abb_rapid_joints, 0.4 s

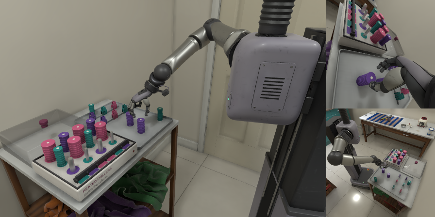R joints 122 70 30 123 49 30 -128, 448 -201 94, 1 0 -100, 92 38 1, 38, tips 12 14 104, 20 64 105, 5 64 105, -8 34 55. Torso joints 811. Base. Camera 201 563 521, 17 -88 -45, -98 -19 1
MoveAbsJ [122.2,69.8,29.8,122.5,48.9,29.6,-128.2], vmax, fine, tool0;
g_MoveTo 37.7;
Set_thumb [12.4,14.2,104.4];
Set_index [20.0,64.4,105.3];
Set_middle [5.3,64.5,104.9];
Set_ring [-8.2,33.6,55.0];
Set_torso [811.3];
Set_base [0.0,0.0,0.0];

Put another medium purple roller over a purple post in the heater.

MoveAbsJ [122.4,70.5,29.3,122.6,48.8,29.5,-128.7], vmax, fine, tool0;
g_MoveTo 37.8;
Set_thumb [12.5,13.3,104.5];
Set_index [20.0,64.8,104.5];
Set_middle [5.5,65.2,105.3];
Set_ring [-8.2,33.6,55.1];
Set_torso [810.5];
Set_base [-0.1,0.1,0.0];
